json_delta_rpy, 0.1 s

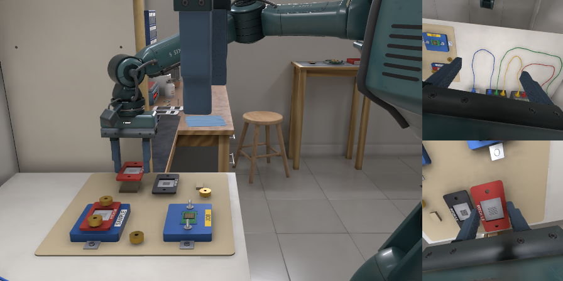R 573 -177 54, 1 1 -100, 99 13 1, 51. L 349 227 314, 0 0 -100, 0 100 0, 110. Base. Camera 302 564 376, 12 -94 -32, -99 -13 0

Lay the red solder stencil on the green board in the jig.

{"right": {"position": {"x": -15.7, "y": 14.0, "z": 2.2}, "grip": 0.41}}
